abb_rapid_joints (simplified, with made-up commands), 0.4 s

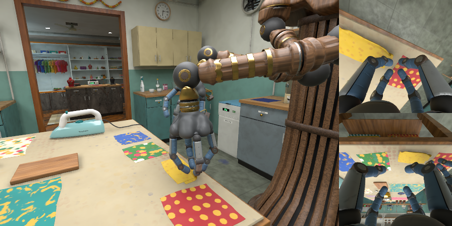R joints -63 58 85 108 -41 -79 -84, 773 -148 1023, 50 0 -86, 61 71 36, 77, tips 0 -48 178, 49 0 179, 0 48 179, -48 0 179. L joints 7 69 -82 49 65 -87 22, 828 42 915, -3 12 -99, -94 35 7, 29, tips 0 25 178, 23 0 178, 0 -23 177, -23 0 178. Torso joints 452. Camera 1134 461 1211, -46 -86 -23, -88 47 -2
T_ROB_R: MoveAbsJ [-63.5,58.1,85.3,107.9,-40.9,-79.5,-84.2], v10, fine, tool0;
T_ROB_R: g_MoveTo 76.7;
T_ROB_R: Set_thumb [0.0,-48.1,178.5];
T_ROB_R: Set_index [48.6,0.1,179.2];
T_ROB_R: Set_middle [0.2,48.1,178.8];
T_ROB_R: Set_ring [-48.2,-0.3,179.0];
T_ROB_L: MoveAbsJ [7.0,68.8,-82.2,48.9,64.8,-87.3,21.8], v10, fine, tool0;
T_ROB_L: g_MoveTo 29.2;
T_ROB_L: Set_thumb [0.0,25.4,178.2];
T_ROB_L: Set_index [22.6,-0.2,177.7];
T_ROB_L: Set_middle [-0.1,-23.4,177.5];
T_ROB_L: Set_ring [-22.7,-0.3,177.6];
Set_torso [452.3];

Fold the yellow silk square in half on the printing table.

T_ROB_R: g_MoveTo 77.1;
T_ROB_R: Set_thumb [0.0,-48.8,178.3];
T_ROB_R: Set_index [48.5,0.1,179.2];
T_ROB_R: Set_middle [0.4,48.4,178.7];
T_ROB_R: Set_ring [-49.1,-0.4,179.0];
T_ROB_L: MoveAbsJ [3.6,68.1,-81.1,41.6,65.2,-85.7,19.7], v80, fine, tool0;
T_ROB_L: Set_thumb [0.0,24.6,178.7];
T_ROB_L: Set_index [24.6,-0.2,178.5];
T_ROB_L: Set_middle [-0.2,-24.3,179.2];
T_ROB_L: Set_ring [-24.6,-0.3,178.4];
